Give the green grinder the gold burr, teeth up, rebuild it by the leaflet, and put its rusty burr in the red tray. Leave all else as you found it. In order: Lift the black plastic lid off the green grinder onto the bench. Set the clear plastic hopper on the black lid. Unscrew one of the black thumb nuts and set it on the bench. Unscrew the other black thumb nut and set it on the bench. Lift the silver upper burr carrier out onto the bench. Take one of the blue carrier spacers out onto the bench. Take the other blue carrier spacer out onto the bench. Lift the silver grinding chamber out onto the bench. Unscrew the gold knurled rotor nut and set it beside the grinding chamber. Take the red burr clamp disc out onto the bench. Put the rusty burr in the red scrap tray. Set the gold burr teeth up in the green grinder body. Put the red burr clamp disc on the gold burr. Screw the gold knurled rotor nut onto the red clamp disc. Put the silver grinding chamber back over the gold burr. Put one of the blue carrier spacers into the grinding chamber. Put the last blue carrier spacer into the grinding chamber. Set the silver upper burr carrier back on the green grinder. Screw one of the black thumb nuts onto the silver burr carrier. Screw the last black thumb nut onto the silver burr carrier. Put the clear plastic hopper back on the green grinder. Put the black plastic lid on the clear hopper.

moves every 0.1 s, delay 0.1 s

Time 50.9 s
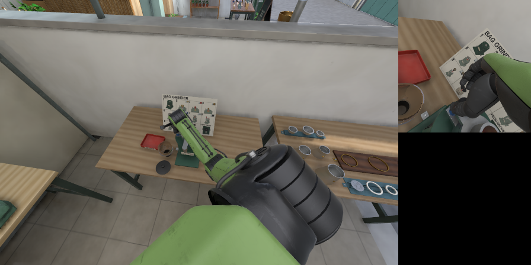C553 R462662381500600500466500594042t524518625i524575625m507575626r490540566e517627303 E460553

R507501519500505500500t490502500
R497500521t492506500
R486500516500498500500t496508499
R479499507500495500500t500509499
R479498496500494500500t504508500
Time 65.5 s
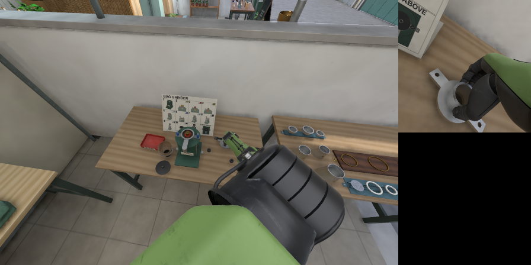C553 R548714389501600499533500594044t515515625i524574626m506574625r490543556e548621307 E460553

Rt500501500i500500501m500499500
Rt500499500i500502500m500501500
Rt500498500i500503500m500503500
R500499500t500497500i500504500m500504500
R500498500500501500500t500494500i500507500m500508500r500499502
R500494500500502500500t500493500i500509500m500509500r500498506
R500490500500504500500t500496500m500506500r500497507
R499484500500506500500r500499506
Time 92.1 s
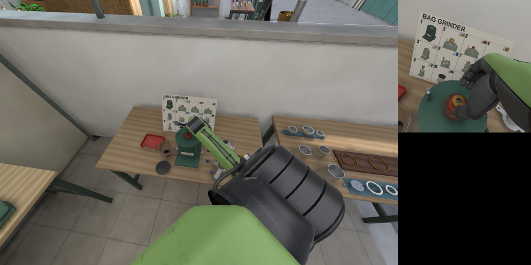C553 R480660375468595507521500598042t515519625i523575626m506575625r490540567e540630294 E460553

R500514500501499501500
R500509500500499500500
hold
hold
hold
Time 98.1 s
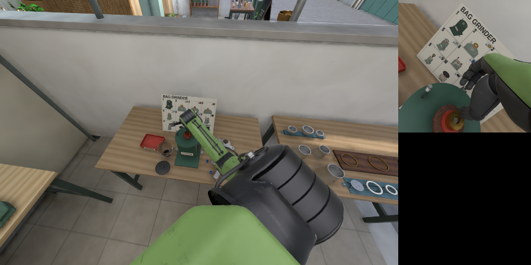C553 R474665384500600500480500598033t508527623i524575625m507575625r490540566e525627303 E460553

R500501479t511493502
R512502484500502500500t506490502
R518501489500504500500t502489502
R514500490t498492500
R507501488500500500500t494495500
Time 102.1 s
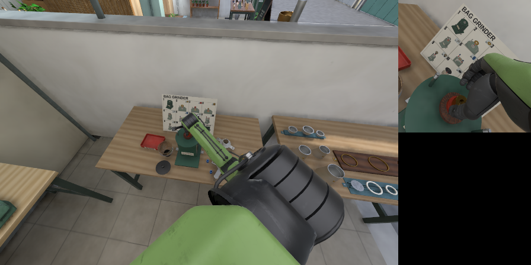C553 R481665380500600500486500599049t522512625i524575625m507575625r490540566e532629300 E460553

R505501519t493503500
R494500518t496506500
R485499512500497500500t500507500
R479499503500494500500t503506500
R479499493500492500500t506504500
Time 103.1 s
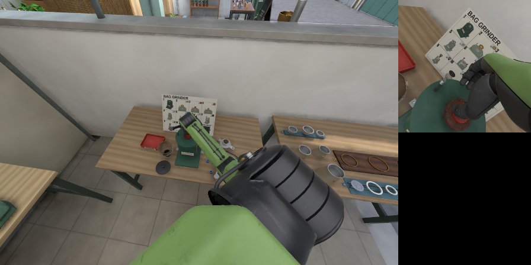C553 R477665379500600500480500598042t519518624i524575625m507575625r490540566e530629300 E460553

R519501507500507500500t497499500
R512500515500507500500t496501500
R503500519t497503500
R493500518t499504500
R484499513500497500500t502504501
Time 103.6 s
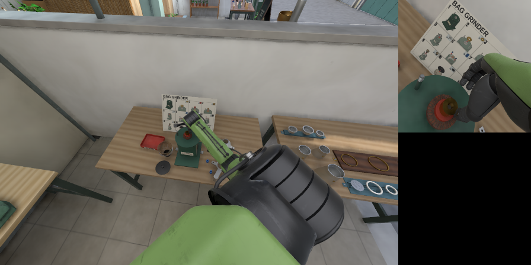C553 R481665385500600500489500599044t512517624i524575625m507575625r490540566e530627303 E460553

R479499503500494500500t503503501
R479499492500493500500t505500501
R487500484500494500500t505497500
R497500480500495500500t503495500
R507500482500499500500t501495500
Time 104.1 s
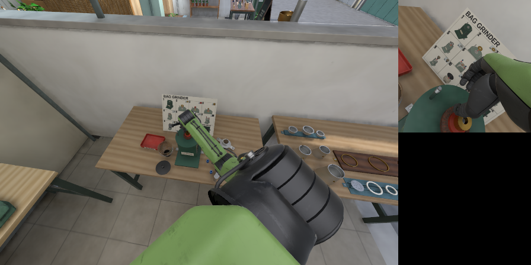C553 R474665381500600500478500598040t518521624i524575625m507575625r490540566e527628301 E460553

R515500488500503500500t499496500
R516500491500503500500t497505500i500495500m500495500
R509500489t497501500
R502500490i500495500m500495500
Ri500495500m500495500
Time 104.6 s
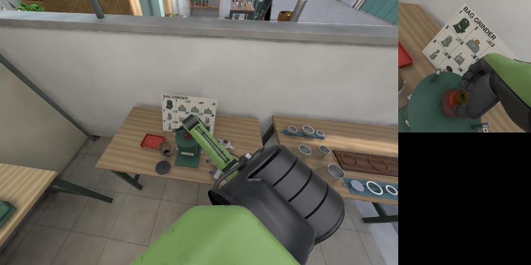C553 R479665375500600500481500598037t516519625i524570625m507570625r490540566e533630297 E460553

Ri500495500m500495500
Ri500495500m500495500
Ri500495500m500495500
Ri500495500m500495500
R500500499i500495500m500495500
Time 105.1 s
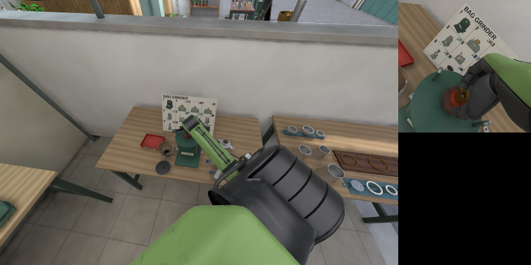C553 R479665375500600500481500598030t516518625i524563626m507562625r490540566e533630297 E460553

Ri500494500m499500500
Rt500506499i499498499m500498499
Rt500512498i499496498m500496498r500500498
Rt501516497i498494497m500493497r500500497
hold
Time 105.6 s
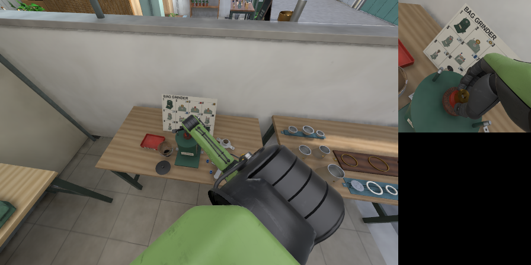C553 R479665375500600500481500598019t516527623i524560625m507561625r490540564e533630296 E460553

Rt500510498i499492498m499492497r500500497
Rr500500497
hold
Rr500501497
hold
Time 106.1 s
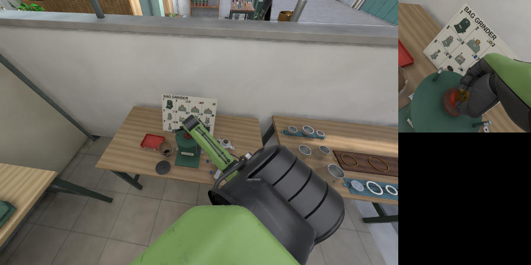C553 R479665375500600500481500598018t515527623i524560625m506561625r490541560e533630296 E460553

hold
R500500499501494496500r500501497
R499499498502487492500
R499498498503485490500
R500496498503486491500
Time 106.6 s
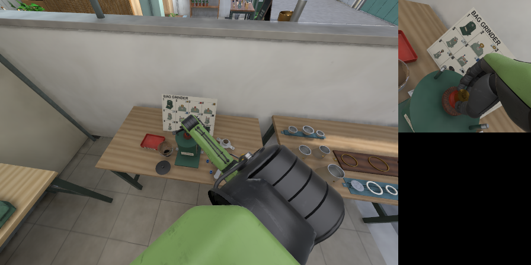C553 R479664375509600503467500594018t515527624i524560625m506561625r490542556e532630296 E460553

R500489498
R502483496501499498500
R508482488500502500500
R513485477500503501500t500506499i499496499m500496499r500501500
R518491465t500507498m500495498
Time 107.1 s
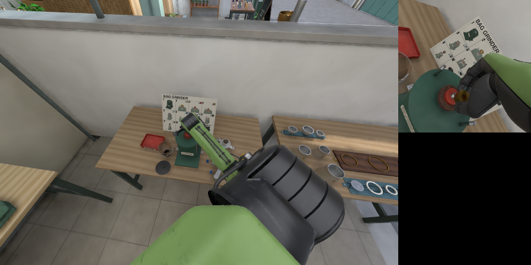C553 R482657370512599505463500593018t515526624i524559625m506560625r490542556e535630295 E460553

R523499457499501501500t501509498i499495498
R523516457499499501500t501511498m500494498
R520531462499497501500t501512497i498494498
R516542469499495501500t501514497i498493498m500492498
R513548474499494501500m500492497
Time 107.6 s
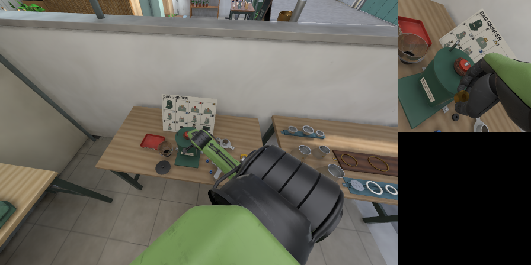C553 R493668350510599505460500592018t515526624i523558625m506560626r490543556e553631277 E460553

R512550476499493502500i499492498
R512550476499494502500t501512497i499493498
R513549475499494501500t501514497
R513549475499494501500
R512549476499495502500
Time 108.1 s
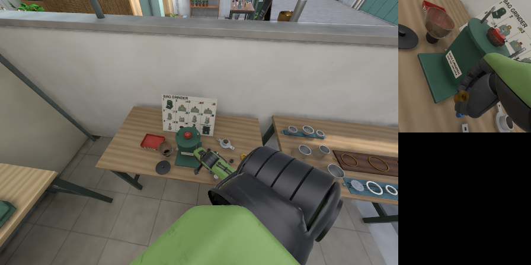C553 R499695337507600504450500586018t515526624i524558625m507559626r490543556e558630262 E460553

R512549477499497502500
R511546480499498502500
R508541485500498501500
R504530491
R501519497
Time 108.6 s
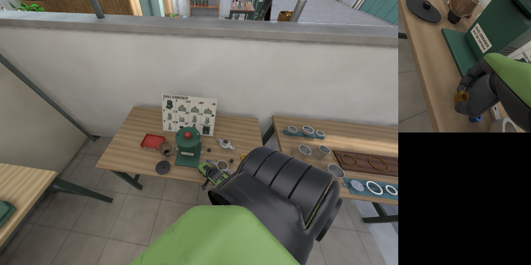C553 R504718327505600503446500584018t515526624i524558625m507559626r490543556e555631257 E460553

R500509500
Rt501510498i499495499m499494498
hold
Rt502512497i499494498m500493497
R500501500t501510497i499495498m500494497
Rt500503499i500499499m500498499
Rt500499500i500501500m500501500
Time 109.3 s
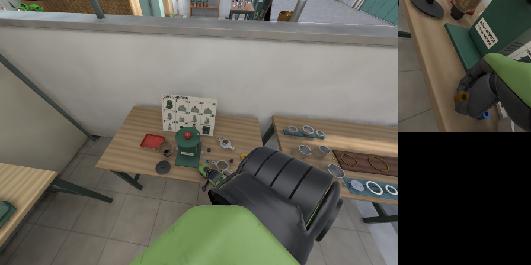C553 R504720327505600503446500584019t515525624i524558625m506560626r490543556e554631258 E460553

R500500499t500498500i500503500m500503500
Rt500497500i500504500m500504500
R500499500t500496500i500505500m500504500
R500497500t500492500i500513500m500512500r500498504
R500495500t500496500r500499505
R500493500t501500500m500507499r500499505
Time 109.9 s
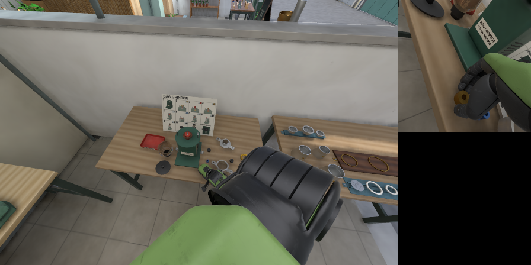C553 R504719327505600503446500584036t515518624i524569626m506570626r490542558e554631258 E460553

R500491500t500503500r500499505
R500491500r500499505
R500494500
hold
hold
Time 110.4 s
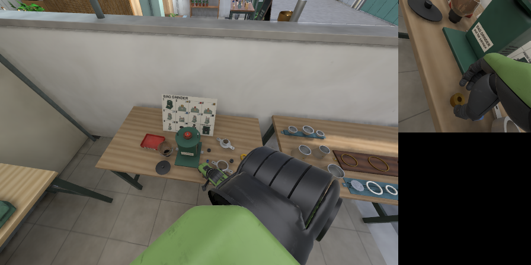C553 R504715327505600503446500584038t515520624i524574626m506574625r490541565e556630257 E460553

hold
Rt500499500i499501500m500499500
Rt500492502i498509502m499491496
Rt500481501i495521501m499475478
Rt500473499i495527498m499474463
Rt500476497i494521496m499483460
Rm500494477
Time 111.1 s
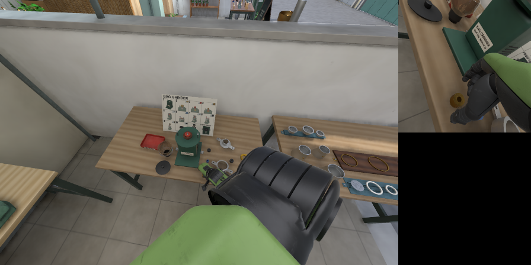C553 R504715327505600503446500584060t515498625i519598626m505546594r490541566e556630257 E460553

Ri497504499m501497491
Rm501500494
hold
hold
R498490503500502500500t501514502i500492502
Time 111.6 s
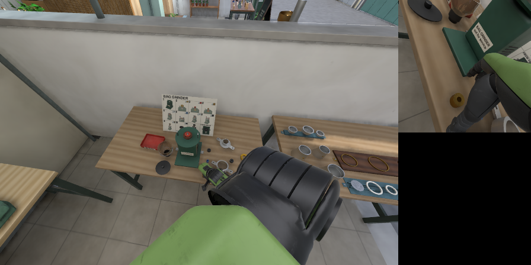C553 R504715327505600503446500584072t515488623i515606624m506544574r490541566e556630257 E460553

R496478507499503501500t501517500i500489502
R494466512499504501500t500515497i500488501
R492458515499505500500t500511490i500489494
R491453516500506500500t501511484i500490490
R491453516500507501500t501508488i501488483
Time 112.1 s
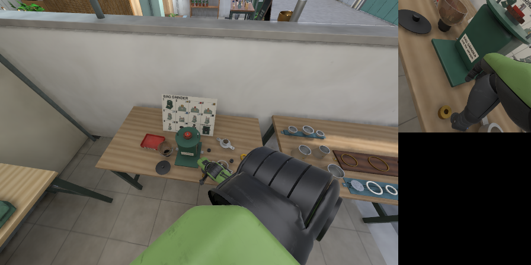C553 R501699333504600502452500588041t516509617i515587622m506544574r490541566e560629260 E460553

R492453516500508501500t500505492i501491487
R492453517500509501500t499502498i499500501
R491453518500509500500t500506498i499499503m500500497r500500498
R489454519499510500500t499500500i500500498m500499500r500499500
R486459525500511501500t500501500i501495494m500500499r500500499
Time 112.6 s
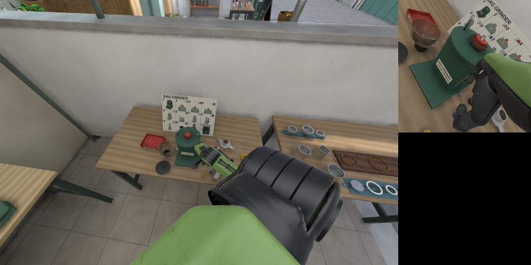C553 R497674342503600501466500594028t516519607i515578613m506544572r490541565e559629271 E460553

R483467532500510501500t500502500i501495495m500500497r500500497
R480478539500508500500t501500499i500502500m500500501r500500501
R478488543499506500500i500502500
R477496544500504501500t500498500
R478502543
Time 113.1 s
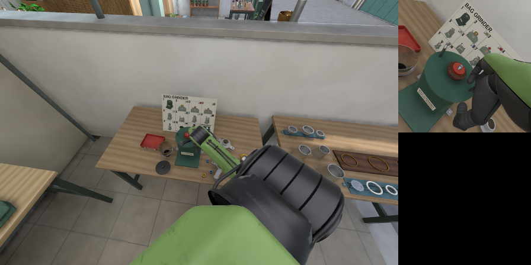C553 R487661361501600500481501598027t517518606i516577608m506543574r490540566e542631290 E460553

R483507535
R488511525
R495517514501499501500
R499522505501498501500
R501521500500498500500
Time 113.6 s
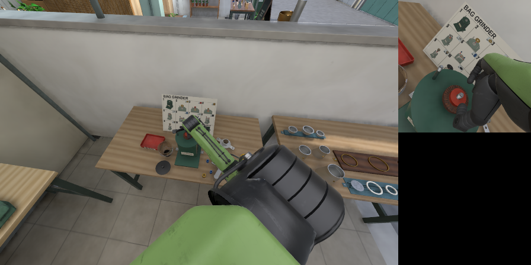C553 R480667375500600500481500598028t516518607i516576607m506543574r490540566e533630296 E460553

R500515499500498500500
R500508500
hold
hold
Rt501504500i500496501
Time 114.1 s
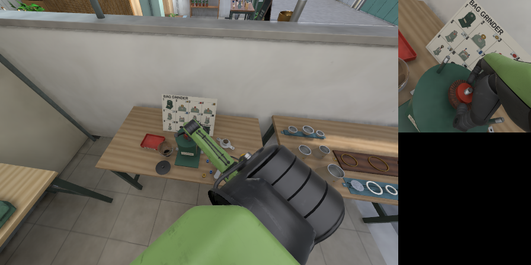C553 R480673375500600500479500598027t516518607i516576607m506543574r490540566e533630295 E460553

Rt501512500i501488501
hold
Rt501508500i501495500
Rt499496499i500499499
Rt500498498i501496498m500500498r500500498
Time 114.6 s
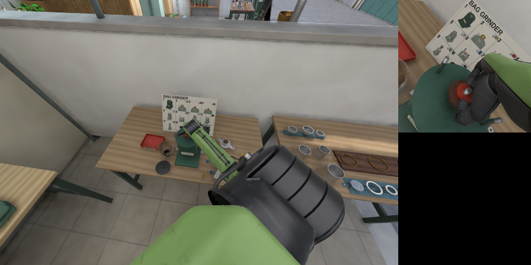C553 R480672375500600500479500598017t517524607i517569608m506543574r490540566e533630295 E460553

Rt500499498i501495498m500500497r500500497
Rt501503499i501494499m500500497
Rt500504499m500500497r500500497
Rm500500497r500500497
Ri501494498m500500497
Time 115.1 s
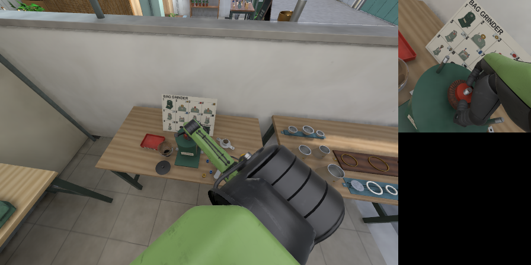C553 R480673375500600500479500598017t517524606i517568608m506543569r490540561e533630295 E460553

R500500500m500500497r500501497
R500494500m500500497
R500487500500501500500
R500481500500502500500m500500497r500501498
R501480502500503500500
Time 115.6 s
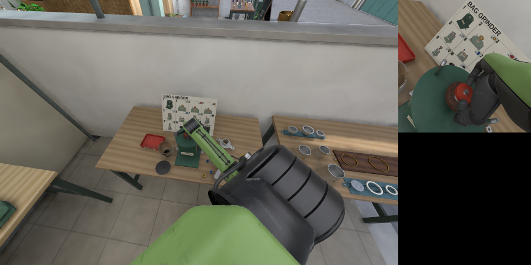C553 R480668375500600500481500598017t517524606i517568608m506543565r490541558e533630296 E460553

R507484509500506500500
R515491517500510500500m500501499r500501499
R525498527500514500500
R532504535500516500500
R537511535500517500500
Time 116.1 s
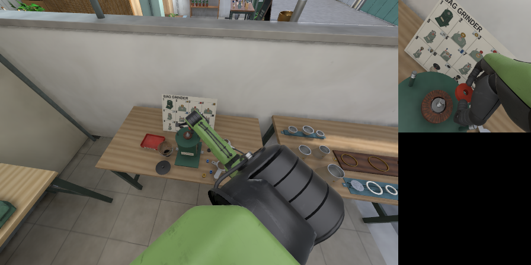C553 R490665386500600500501500600017t517524606i517568608m506544563r490543556e536626304 E460553

R539517530500516500500
R539526516501512500500
R537533503501507500500
R533539490
R529541482501499500500
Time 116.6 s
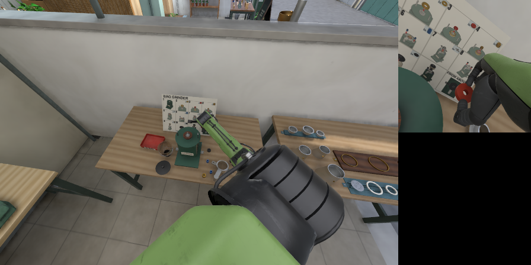C553 R509680392500600500520500598017t517524606i517568608m506544563r490543556e544624305 E460553

R526542478501497500500
R524542478500495500500
R524543478500495500500
R524543478500494500500
R525543478500493500500
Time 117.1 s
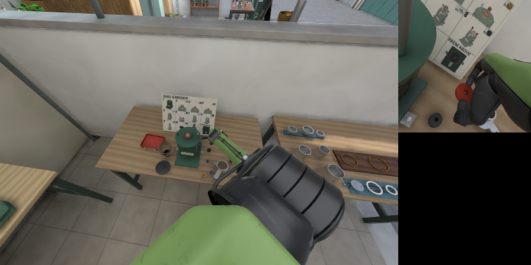C553 R522703380500600500511500599017t517524606i517568608m506544563r490543556e552626295 E460553

R524542479500494500500
R519539483500494500500
R514535487500495500500
R507526494501497500500
R503517499501498500500
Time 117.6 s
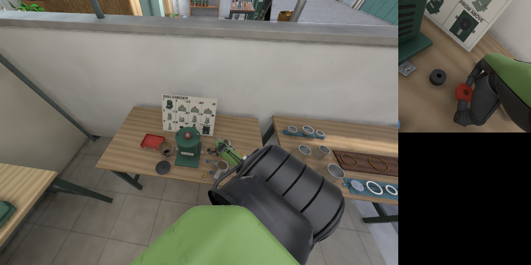C553 R531723372499600500501500600017t517524606i517568608m506544563r490543556e549628294 E460553

R500508501
R500502500500500500500
hold
hold
Rt499501499i500495498
Rt500501500i500498500
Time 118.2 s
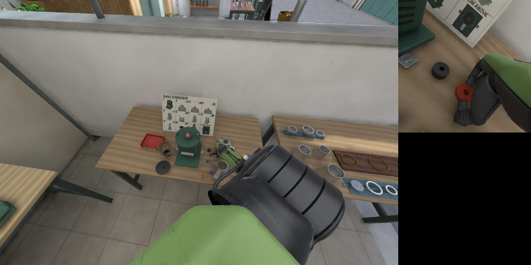C553 R531725372499600501500499600017t517524606i517568608m506544563r490543556e547628295 E460553

Rt500499500i500501500
R500499500t500498500i500502500
Rt500496500i500504500
R500498500t500495500i500504500
R499492500500501500500t499496500i499506500m500499505r500498504
